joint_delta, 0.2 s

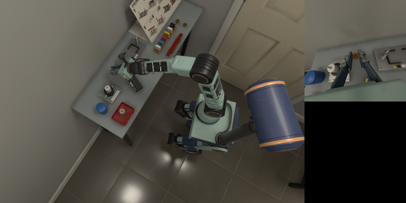R joints -2 17 -11 119 -40 -5 43, 636 -85 113, 73 -10 -68, -14 -99 -1, 21. Torso joints 242. Base. Camera 265 400 1252, 8 -30 -95, -96 -27 0

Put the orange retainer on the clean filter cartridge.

R617463664490457560517493 B500500500
